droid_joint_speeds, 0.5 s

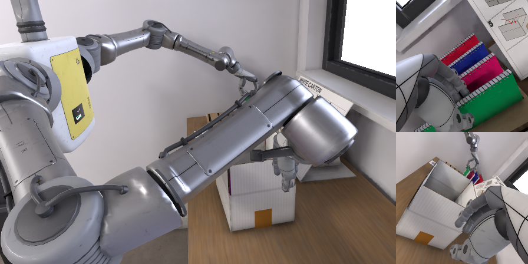R joints 40 65 -25 98 115 -72 -51, 618 -298 1023, 4 26 -97, 15 95 26, 29, tips 15 28 134, 25 74 135, 7 74 136, -11 74 131. L joints 75 76 -97 79 88 -28 24, 739 546 952, 0 -1 -100, -100 3 0, 25, tips 15 -28 134, 25 -70 135, 7 -68 135, -11 -70 131. Torso joints 751. Base. Camera 429 -822 1365, 3 92 -38, 99 -7 -9

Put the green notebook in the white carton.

[0.00, 0.00, 0.00, 0.00, 0.00, 0.00, 0.00, 0.71, 0.000, 0.000, 0.000, 0.000, 0.000, 0.000, 0.000, 0.000, 0.000, 0.000, 0.000, 0.000, 0.00, -0.03, -0.04, -0.03, 0.02, 0.04, -0.01, 0.91, 0.004, -0.012, 0.000, 0.000, 0.017, 0.000, 0.000, 0.016, 0.000, 0.000, 0.018, 0.000, 0.003, 0.000, 0.000, 0.000]
